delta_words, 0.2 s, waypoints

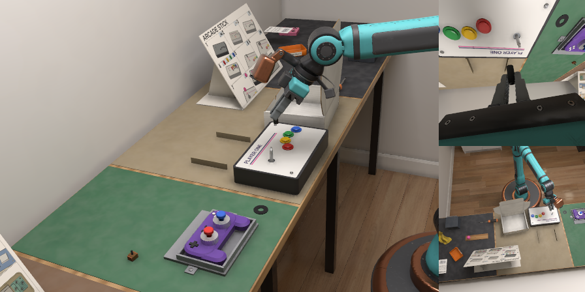R 100 642 1284, -58 81 3, -7 -2 -100, 13. Base. Camera 1680, -4 49 87, 100 8 0

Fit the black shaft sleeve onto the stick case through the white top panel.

R left 15 down 52 near 32 tipaway 2 ccw 3 tipleft 4 close 3 B500500500
